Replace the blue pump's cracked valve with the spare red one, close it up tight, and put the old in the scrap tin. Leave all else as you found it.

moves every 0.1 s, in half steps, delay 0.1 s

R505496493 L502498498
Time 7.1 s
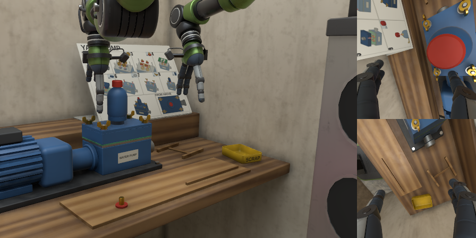C512 R512539521500600500462500593126t500425646i512574647m488574647e554453471 L442538509482588544533548419126t500575645i512426647m488426647e479487418

B501498505
B504493517
B508485534
B512479549
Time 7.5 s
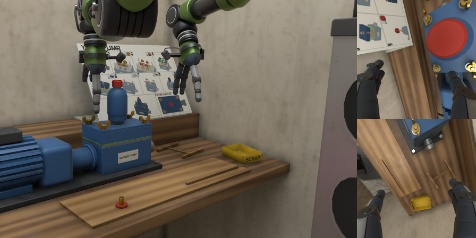C512 R508538520500600500459500591126t500425646i512574647m488574647e552452472 L438538506481588544536548420126t500575645i512426647m488426647e479487418

B515474561
B518471567
B518471569
B517473565
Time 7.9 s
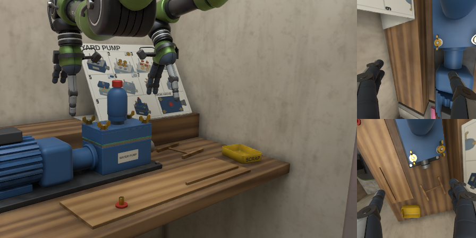C512 R488539519500600500444500583126t500425646i512574647m488574647e541452479 L422538493473588540550548427126t500575645i512426647m488426647e477487413

B514476557
B511481545
B507489529
B503496512
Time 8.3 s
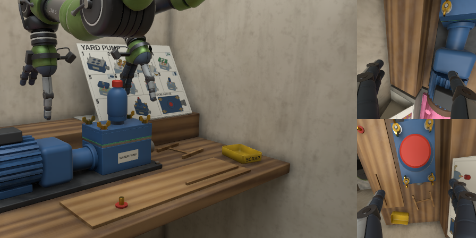C512 R470539515500600500432500573126t500425646i512574647m488574647e528452483 L410538479467588535560548436126t500575645i512426647m488426647e477487407

hold
hold
hold
hold
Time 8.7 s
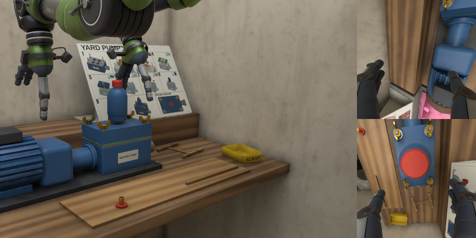C512 R469539514500600500431500572126t500425646i512574647m488574647e526452483 L409538477467588535561548437126t500575645i512426647m488426647e477487407

hold
hold
hold
hold
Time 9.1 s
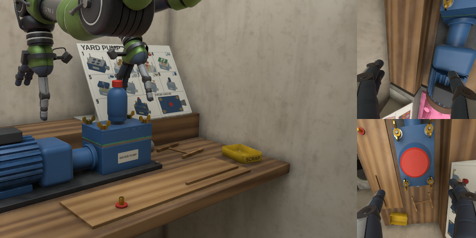C512 R469539514500600500431500572126t500425646i512574647m488574647e526452483 L409538478467588535561548437126t500575645i512426647m488426647e476487407

hold
R508498497500504502500
R507504509502518504500
R507514523503540508500e528534513
R508520535503560512500e540554517
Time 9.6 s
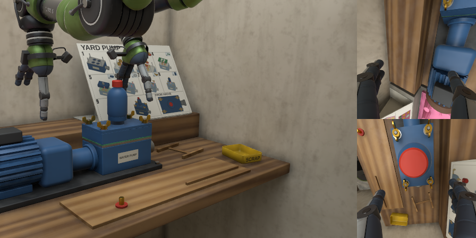C512 R469539515500600500433500574126t500425646i512574647m488574647e527453484 L409538477467588535561548437126t500575645i512426647m488426647e477487407

R512520535501564512500e544562517
R513514527499550508500e538540511
R510506513499530504500e521518507
Re507500505
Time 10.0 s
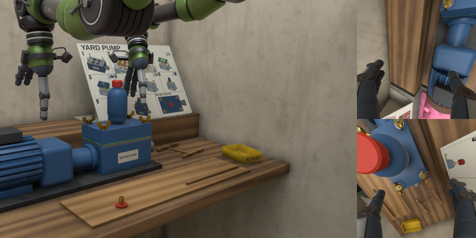C512 R470543521495600503462496593126t500425646i512574647m488574647e534463486 L409538478467588535561548437126t500575645i512426647m488426647e477487407

R504496498
hold
hold
hold
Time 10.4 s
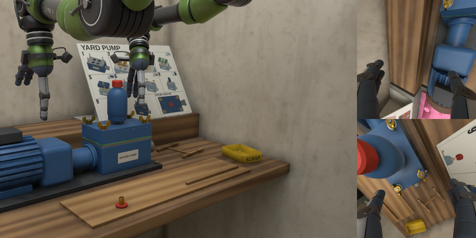C512 R470543522494600502468496595126t500425646i512574647m488574647e535464486 L409538478467588535561548437126t500575645i512426647m488426647e477487407

hold
R508500497500508502500t500507500i500493500m500493500 L502500504506486499500t500492500i500508500m500508500
R510504499499518504500t500512500i500488500m500488500 L501504510514472500500t500488500i500512500m500512500
R514506498499526504500t500511500i500489500m500489500 L500508514520458498500t500488500i500511500m500511500
R516502498497530504500t500511499i500490499m500490499 L502508514522450495500t500489500i500511500m500511500
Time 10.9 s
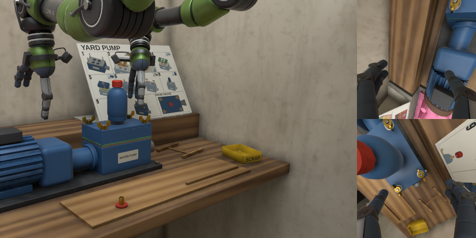C512 R471544522493600502474496596114t500434646i512565647m488565647e537467486 L408539479464586535567550445113t500566646i512435647m488435647e477487406

R519500494495534505500t500511500i500489500m500489500 L503506512525442491500t500489500i500511500m500511500
R523496491493538505500t500511500i500489500m500489500 L505506509527434487500t500489500i500511500m500511500
R529492486490544503500t500512500i500488500m500488500 L511506505528424480500t500489500i500511500m500511500
R532488482488548503500t500511500i500489500m500489500 L518508502529418472500t500489500i500511500m500511500
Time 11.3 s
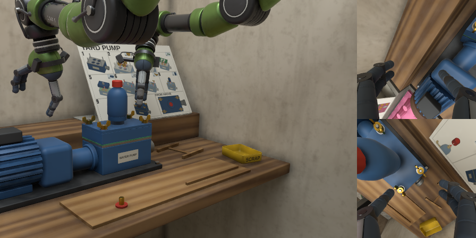C512 R473544521491600501495499600089t500447646i512552647m488552647e543476484 L408540481456584533584551481088t500553646i512448647m488448647e478490404

R534486480484550504500t500511500i500489500m500489500 L530510500530412462500t500489500i500511500m500511500
R534486480482550504500t500512500i500488500m500488500 L540512501529410454500t500489500i500511500m500511500
R530490480480550504500t500507500i500494500m500494500 L553514506528410446500t500489500i500511500m500511500
R524494483478548503500t500507499i500495499m500495499 L564514510525414440500t500494499i500505499m500505499
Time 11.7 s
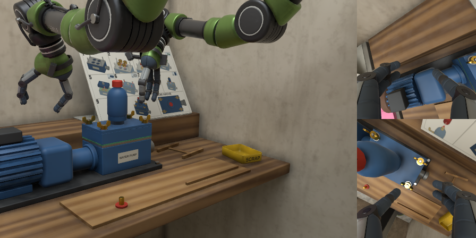C512 R479542518488599495525508597062t500460646i512539647m488539647e553487480 L414542482461589525589529535062t500540646i512460647m488460647e481493401

R517502490478544503500t500503500i500497500m500497500 L573514517520422437500i500502500m500502500
R507508495478540503500t500506499i500495499m500495499 L577512523518430437500t500494499i500505499m500505499
R500516502480534502500t500515497i500488498m500488498 L578512527515438440500t500486497i500511498m500511498
R495520507480530502500t500504500i500497500m500497500 L576510529513446444500t500497500i500502500m500502500
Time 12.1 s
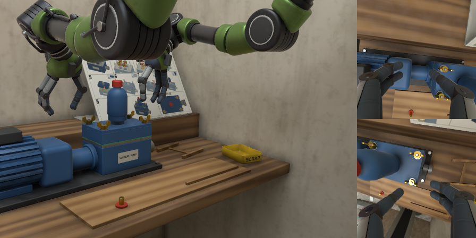C512 R481542516484598486549520585051t500466645i512534646m488534646e559492477 L427545485485596522566493575050t500533645i512466646m488466646e484496398

R491522511482526502500t500497501i500501501m500501501 L574508529512454448500t500503501
R489522511484522502500 L568506528510462454500
R493516507490514501500 L547504520506476469500
R496508502 Lt500502500
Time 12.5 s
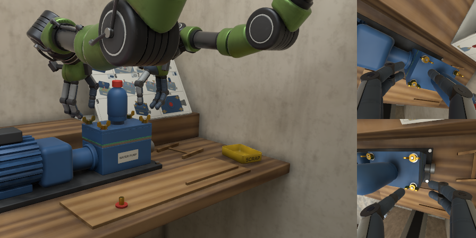C512 R479546518481596478561529574049t500467646i512533647m488533647e560491480 L439547490508596527538472588048t500533645i512468646m488468646e487498396

hold
L502498498502500500500
hold
hold
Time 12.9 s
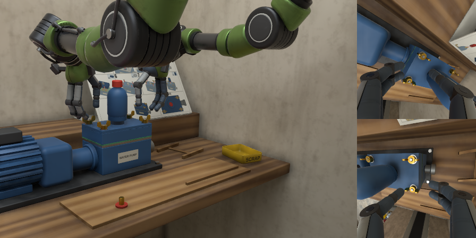C512 R479547518480595477562530572050t500466646i512533647m488533647e560491480 L441547491511595528534469589049t500534645i512467646m488467646e488499396

hold
hold
R502496498 L502498498
hold
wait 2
